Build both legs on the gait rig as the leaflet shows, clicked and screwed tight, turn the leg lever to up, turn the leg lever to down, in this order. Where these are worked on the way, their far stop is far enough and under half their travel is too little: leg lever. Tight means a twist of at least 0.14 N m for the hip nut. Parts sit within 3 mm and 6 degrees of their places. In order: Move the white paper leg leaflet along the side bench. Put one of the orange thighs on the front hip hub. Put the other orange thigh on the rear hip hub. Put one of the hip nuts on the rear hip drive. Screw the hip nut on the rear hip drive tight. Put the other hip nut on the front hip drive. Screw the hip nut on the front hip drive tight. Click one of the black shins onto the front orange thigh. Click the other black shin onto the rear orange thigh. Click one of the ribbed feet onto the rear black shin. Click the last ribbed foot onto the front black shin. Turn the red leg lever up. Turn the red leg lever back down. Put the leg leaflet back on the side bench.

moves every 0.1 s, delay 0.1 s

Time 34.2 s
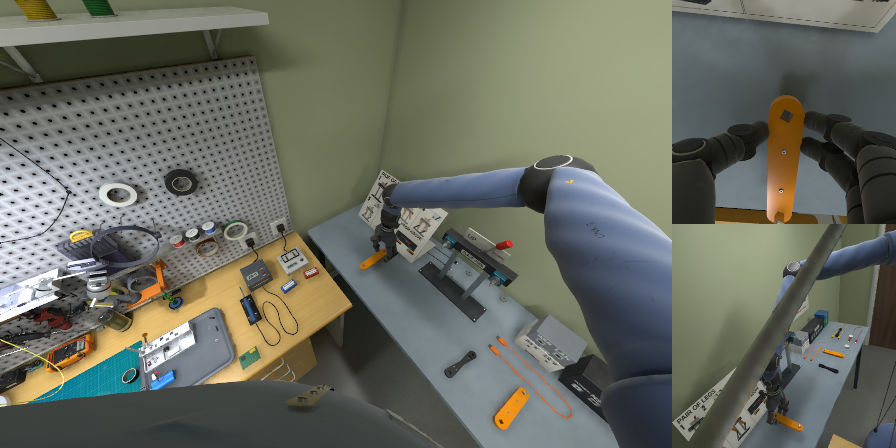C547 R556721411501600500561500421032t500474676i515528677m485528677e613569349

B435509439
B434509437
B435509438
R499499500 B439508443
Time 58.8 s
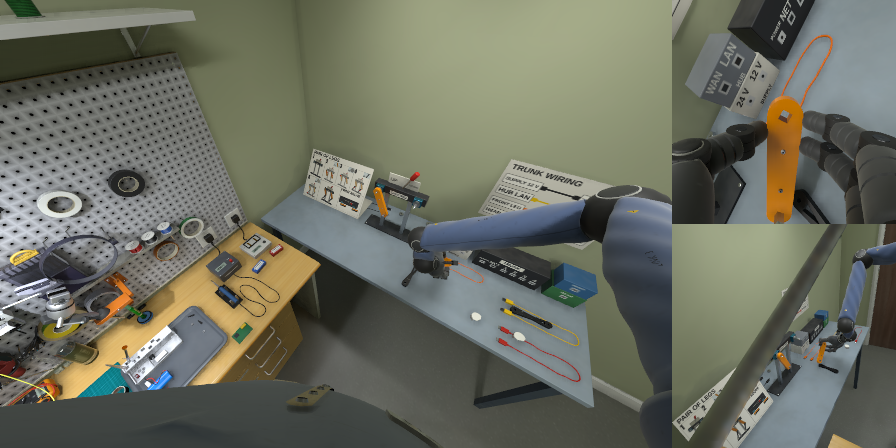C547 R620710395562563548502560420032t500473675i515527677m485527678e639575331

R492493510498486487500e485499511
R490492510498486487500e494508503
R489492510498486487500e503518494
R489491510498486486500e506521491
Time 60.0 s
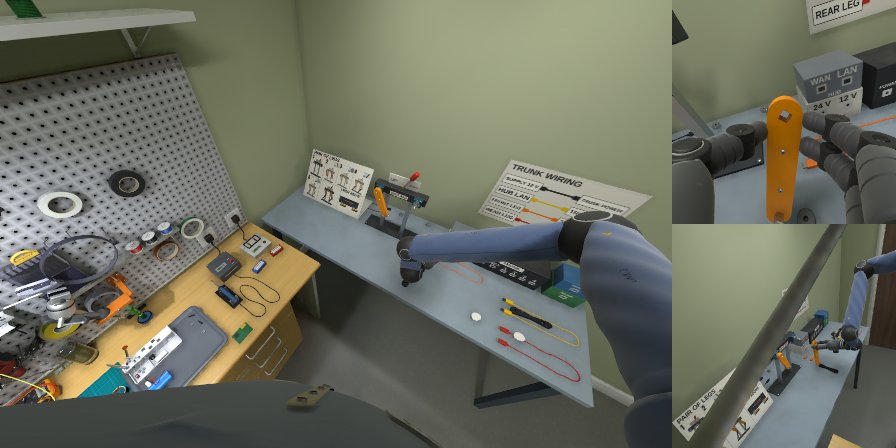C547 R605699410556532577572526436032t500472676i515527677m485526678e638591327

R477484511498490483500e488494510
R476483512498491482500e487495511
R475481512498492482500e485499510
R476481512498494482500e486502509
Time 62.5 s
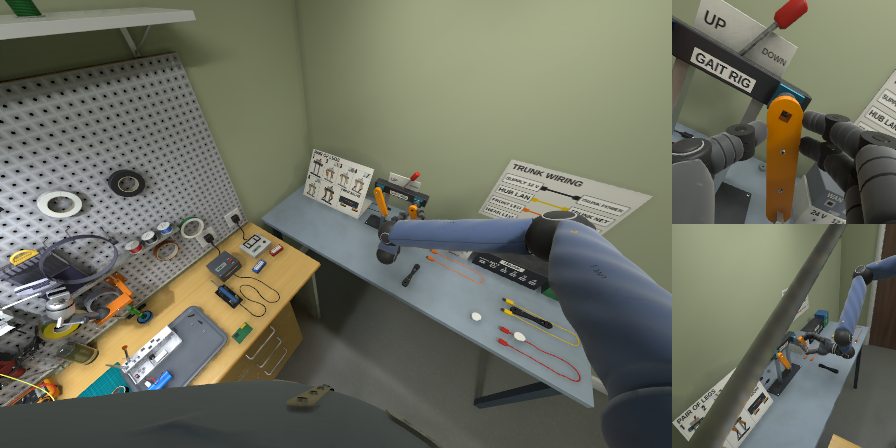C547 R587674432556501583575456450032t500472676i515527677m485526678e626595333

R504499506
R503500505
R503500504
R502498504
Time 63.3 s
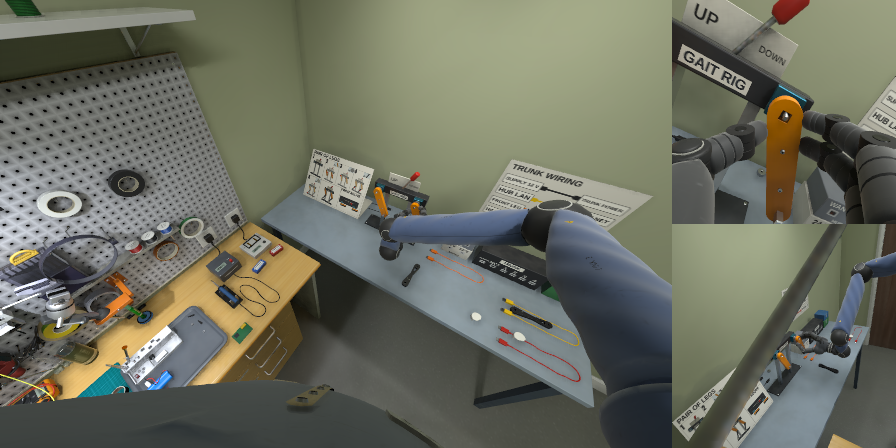C547 R590675436556501583575456450032t500472676i515527677m485526678e624591336

hold
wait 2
R497499498
hold
hold
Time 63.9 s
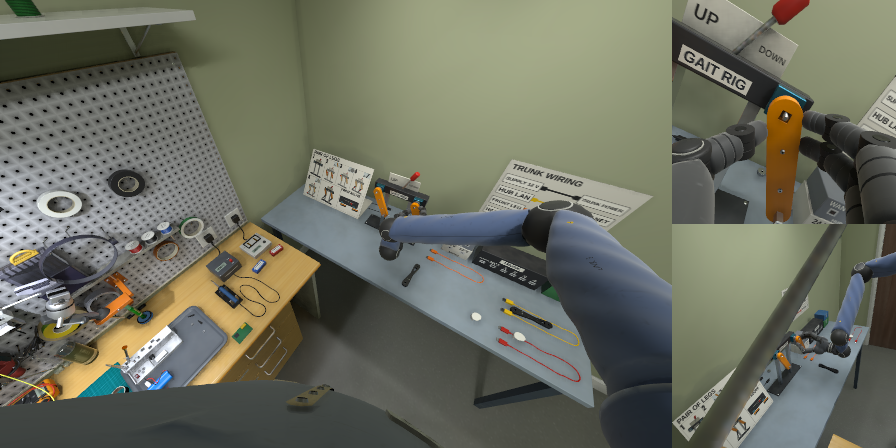C547 R589675435556501583575456450032t500472676i515527677m485526678e624591336

hold
R500498502
R503498505
R503498506
R502498505
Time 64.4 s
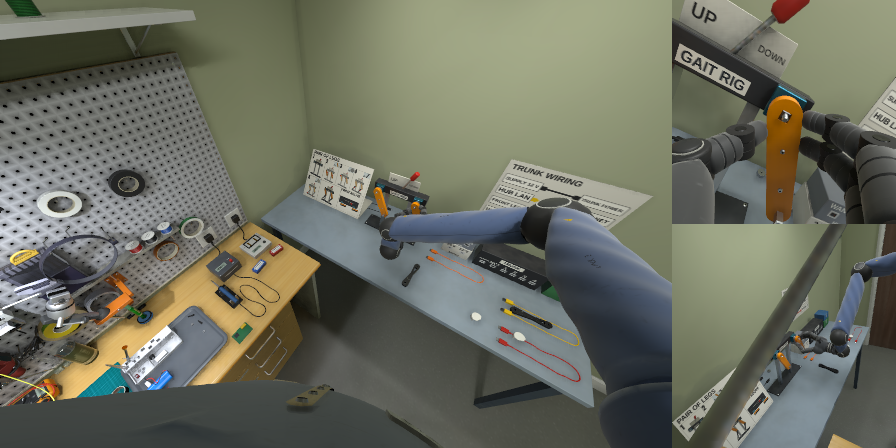C547 R590675437556501583575456450032t500472676i515527677m485526677e623589337

R503498506
R504498507
hold
Rt500530487i500477493m500477492
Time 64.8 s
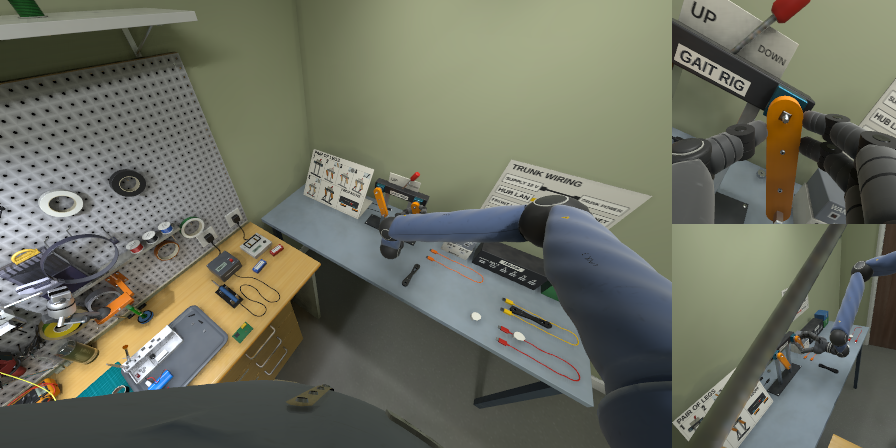C546 R591675438556501583575456450032t500472676i515527677m485526677e622589339

R503498506
hold
hold
R501498503
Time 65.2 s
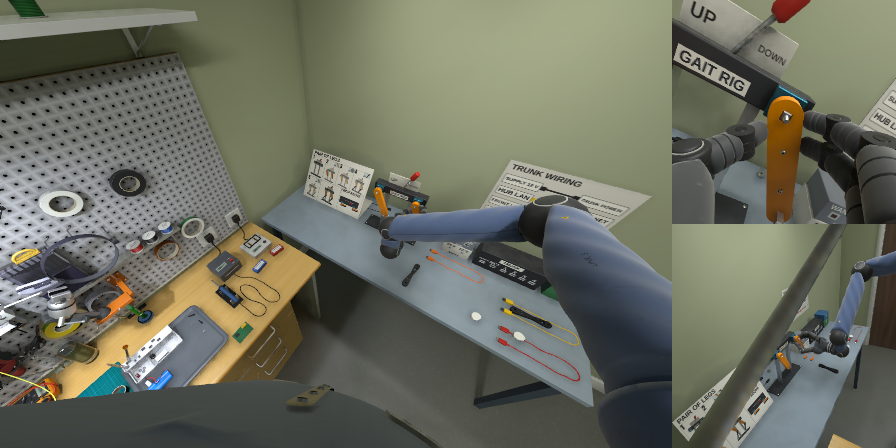C546 R591675438556501583575456450032t500473675i515527677m485527677e622589339

R499498499
R497498497
R496498495
hold
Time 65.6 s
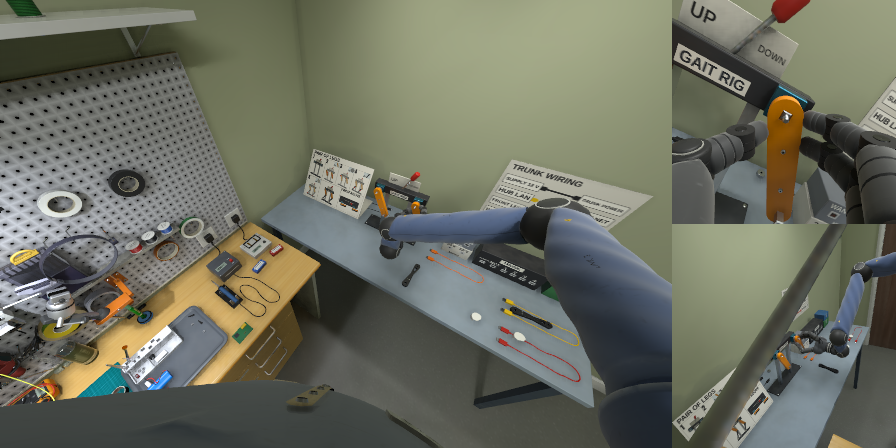C547 R590675437556501583575456450032t500473675i515527677m485527678e623590336

hold
Rt500523491i500482494m500482494
R496498496t500508498i500494499m500494499
R495498495t500501500i500499500m500499500
R492499491t500501500m500499500
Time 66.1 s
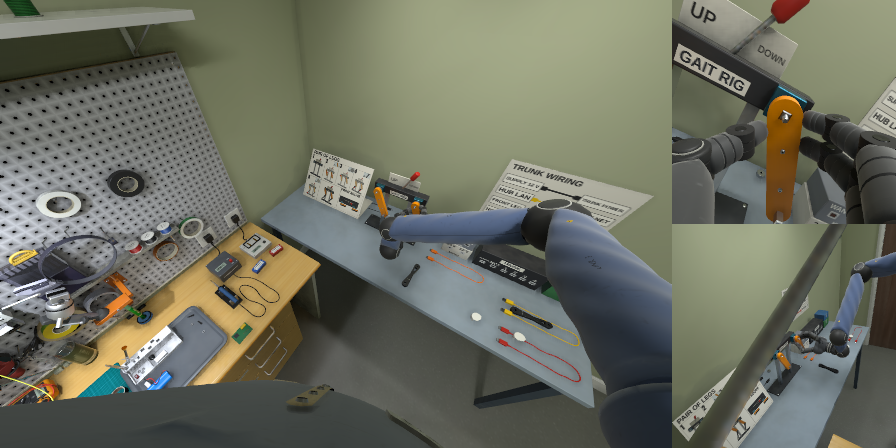C547 R590674436556500583575456450033t500472676i515527678m485527678e623590336

R489498486t500502499i500499499
R485497480m500498499
R485492479m500501500
R488476484t500499500i500501500e516505488
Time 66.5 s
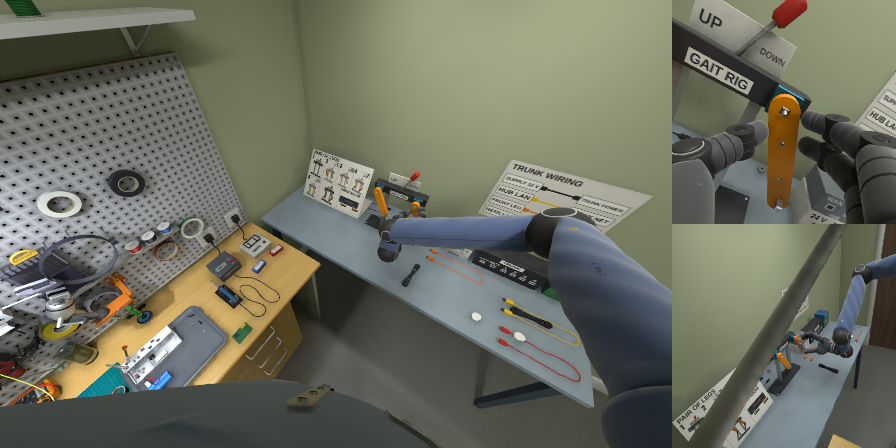C547 R586674431556501583575456450031t500473676i515527677m485526678e629598331

R494458491t500498501i500501501e521494489
R496450496e521489490
R496454496
R497461497
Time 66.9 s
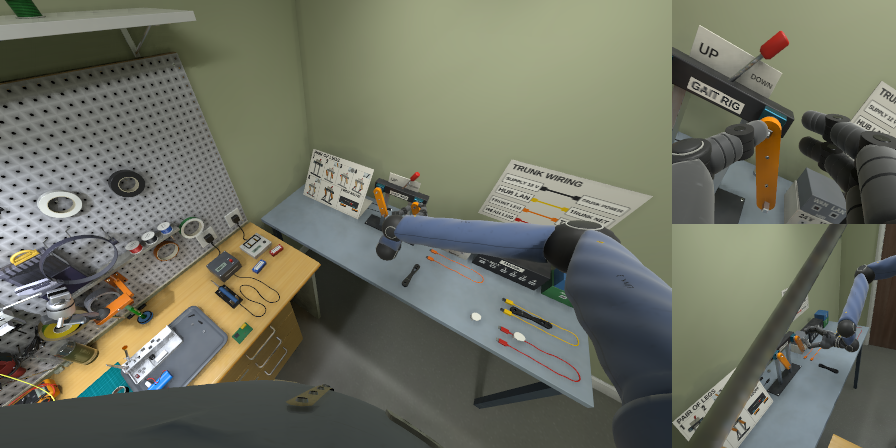C547 R584658427556502583575456450034t500471676i515528678m485528678e638597325

R497470497
R497482499
R498492499
hold
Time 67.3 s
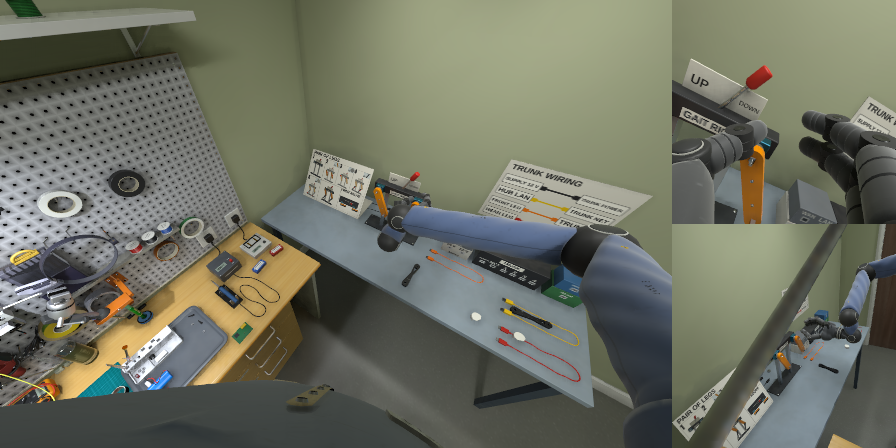C547 R583649427556502583575456450034t500471676i515528678m485528678e641596323

hold
hold
B504499504
B511498511
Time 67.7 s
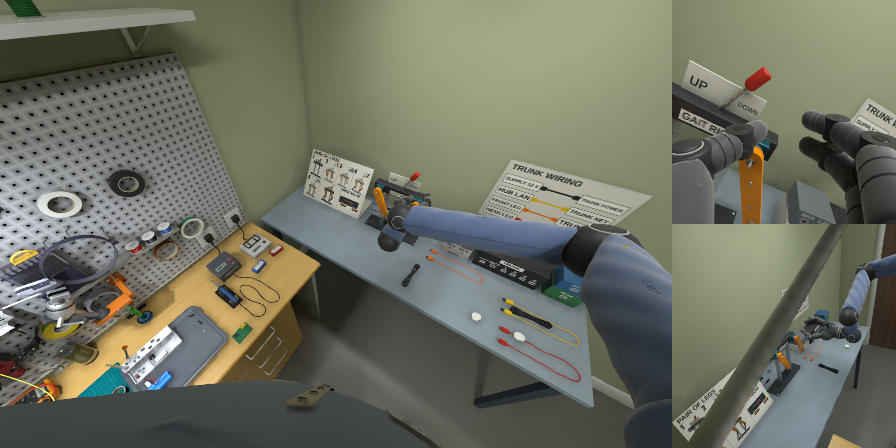C547 R584648427556501583575456450034t500471676i515528678m485528678e641596323

B519498519
B526497527
B533496534
B539496539
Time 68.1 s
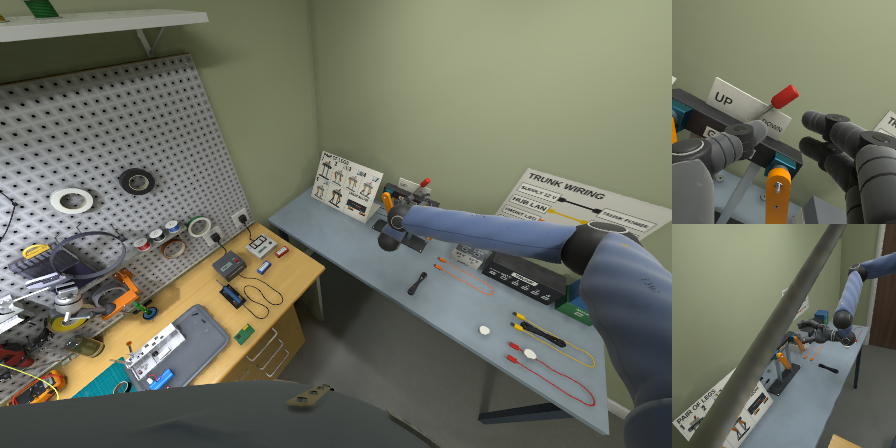C546 R584648428556501583575456450034t500471676i515528678m485528678e640595325

B543495542
B545495545
B547495547
B546495546
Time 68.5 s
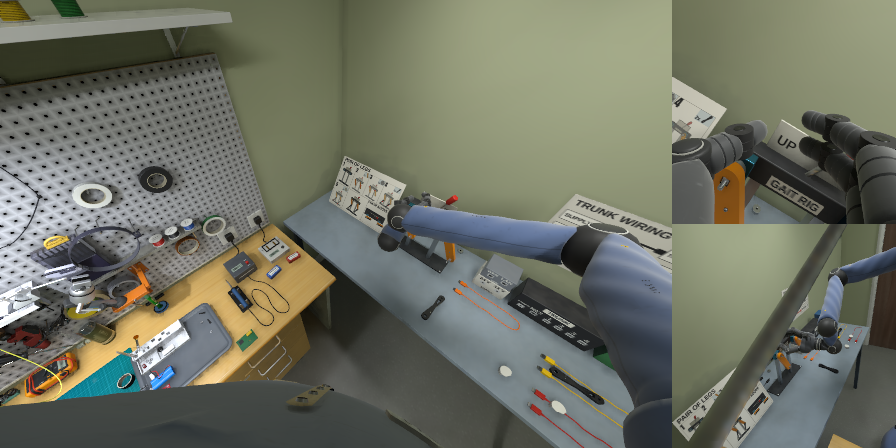C546 R583648427556501583575456450034t500471676i515528678m485528678e641596319

B543496543
B540496540
B535496535
B529496529
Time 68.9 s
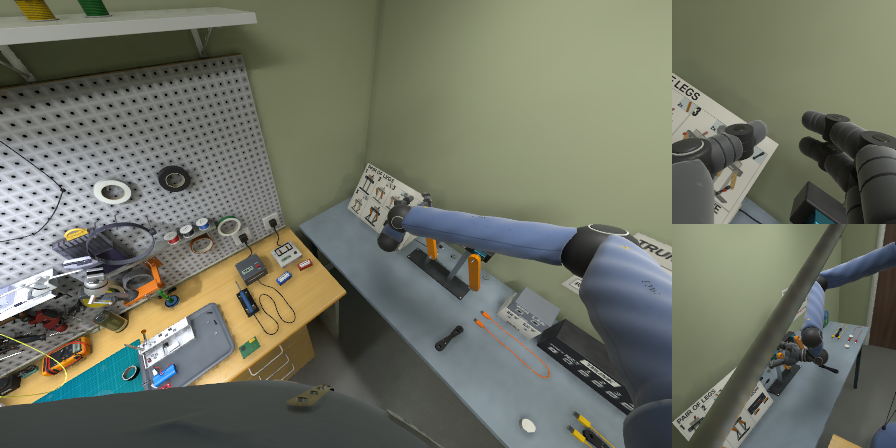C547 R583648426556501583575456450034t500471676i515528678m485528678e641596319

B520498520
B513499513
hold
hold
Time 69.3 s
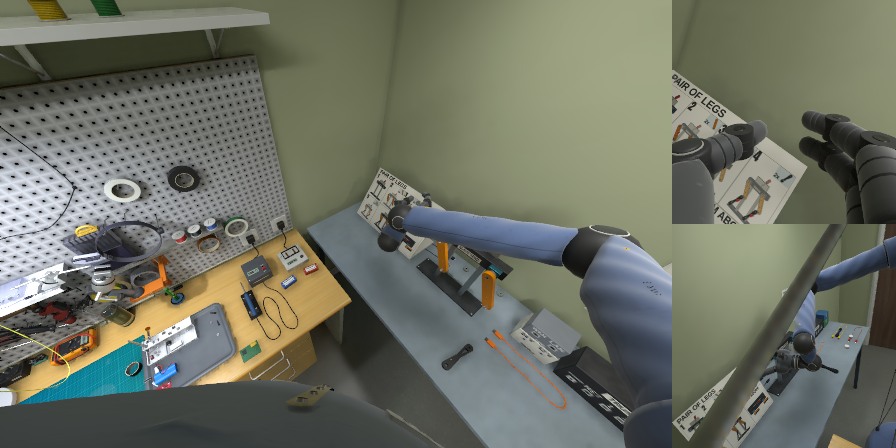C547 R583648426556501583575456450034t500471676i515528678m485528678e641597321

hold
hold
hold
hold
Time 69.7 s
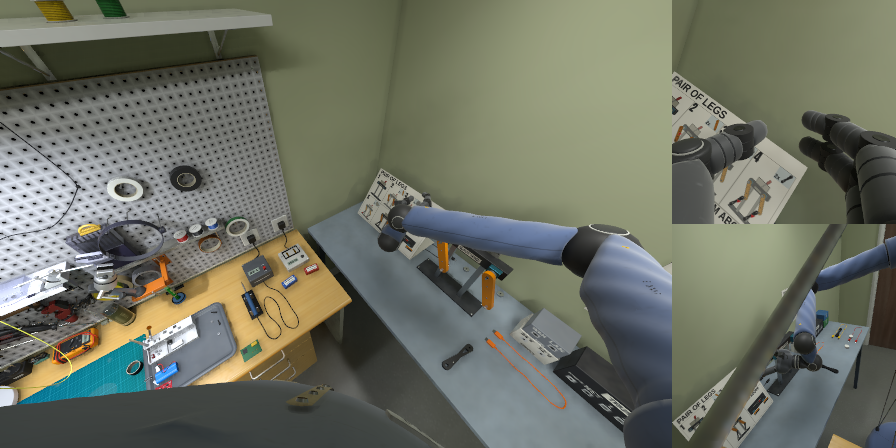C546 R584648427556501583575456450034t500471676i515528678m485528678e641596324

R498499500
hold
hold
R499498499501499504500
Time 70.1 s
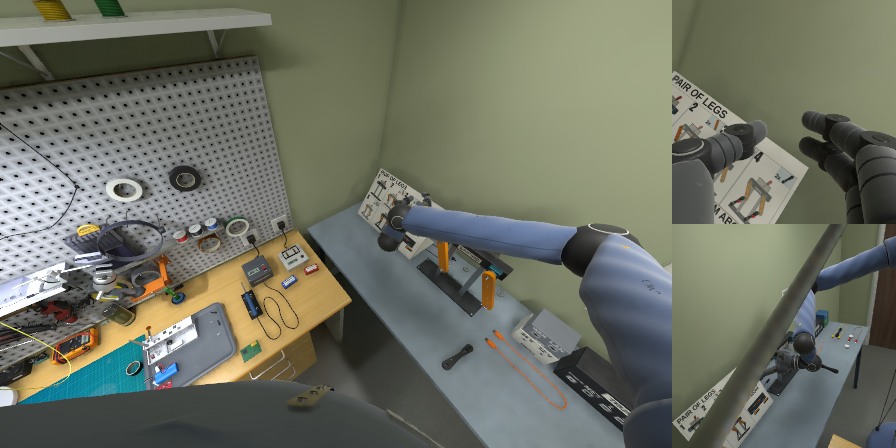C547 R583648427556501583575456450034t500471676i515528678m485528678e641596323

R500498499501498508500
R502498498501497512500
R504499496501497515500
R506498495501497517500
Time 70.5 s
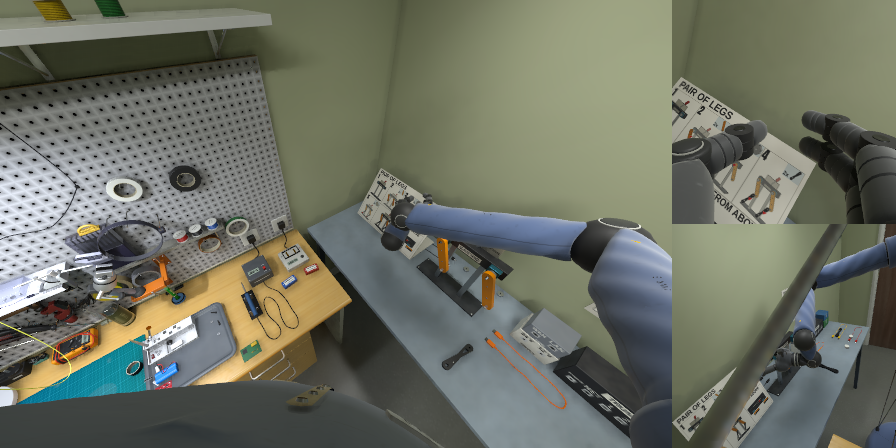C547 R584649426553507585581467452034t500471676i515528678m485528678e643592323

R507499495500497518500
R510498494500497520500
R511497493499498520500
R513496493498500519500
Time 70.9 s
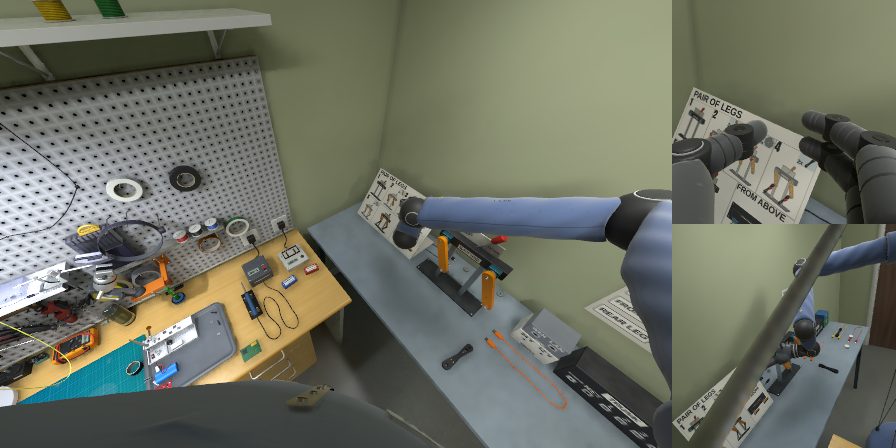C547 R588649425545519587589491456034t500471676i515528678m485528678e647574325

R514496492497501519500e507429499
R514496491496502520500e515440489
R514495490496503520500e516453483
R514493491497504520500e519466480
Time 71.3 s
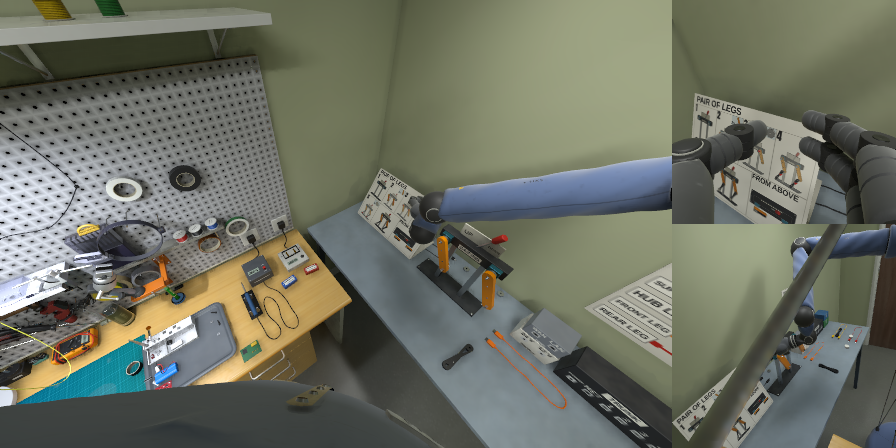C547 R595648422539533586588515454034t500471676i515528678m485528678e651549324

R513493491496504519500e524477475
R514492491496505519500
R514490491496506518500
R514491491496508517500
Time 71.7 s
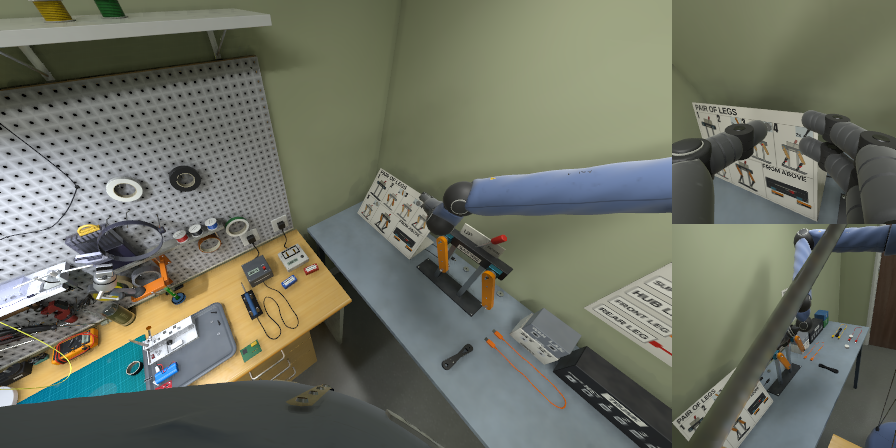C547 R601647418534547581577535447034t500471676i515528678m485528678e661540314

R514490491496509517500
R513489491496510517500
R513488492497511516500
R513488492497512515500
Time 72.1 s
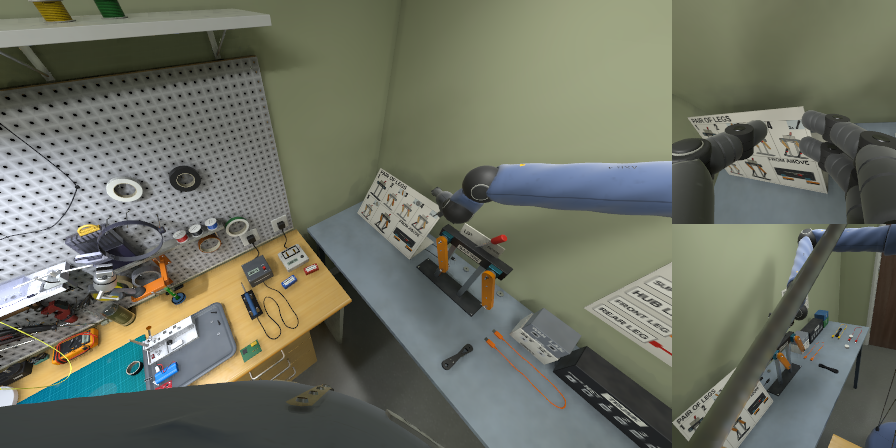C547 R608643415531560574559549436034t500471676i515528678m485528678e669541304

R513487492496513514500
R512487492496513513500e505491491
R511487492496514513500e503489494
R511486493496515513500e501485496
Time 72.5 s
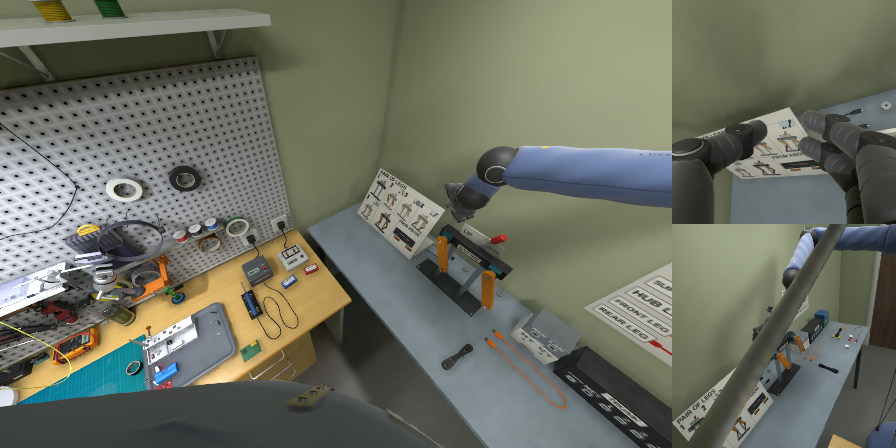C546 R614639411531569565535555424034t500471676i515528678m485528678e673539300

R511486493497515511500e500485497
R511487493497516511500
R511487493497516511500
R511488494497517510500e499490499
